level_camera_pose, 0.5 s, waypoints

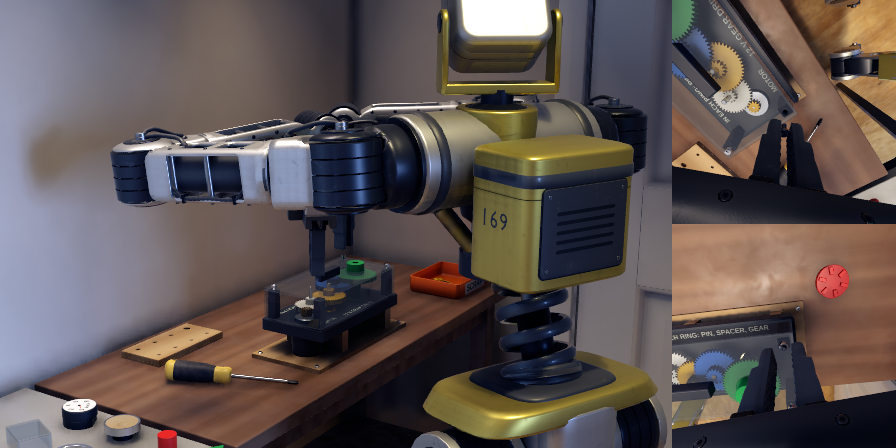R 13 453 1746, 0 100 0, 45 0 89, 16. L -29 438 1527, 0 100 0, 13 0 -99, 8. Base. Camera 600, 0 24 97, 100 0 0
R503613686500600500545500589016 L493609632500600500513500401008 B500500500

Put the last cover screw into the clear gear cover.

L493613632501600500516500401000
